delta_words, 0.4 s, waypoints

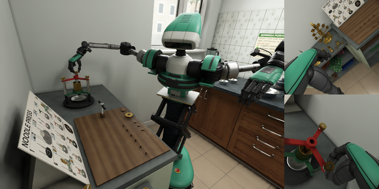R -515 303 1121, 0 100 0, -67 0 -74, 22, tips 15 28 124, 24 64 125, 6 64 124, -10 43 56, -22 42 51. L 447 217 519, 0 100 -1, 90 1 43, 96, tips 15 12 123, 21 -106 124, 4 -106 125, -13 -107 122, -28 -104 102. Base. Camera 539, 2 39 92, 100 -5 0

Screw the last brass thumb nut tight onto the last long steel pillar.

R right 2 down 1 near 1 cw 39 close 15t503510497i499493498m500497499r500500500l501499501 L right 1 tipaway 0 B500500500
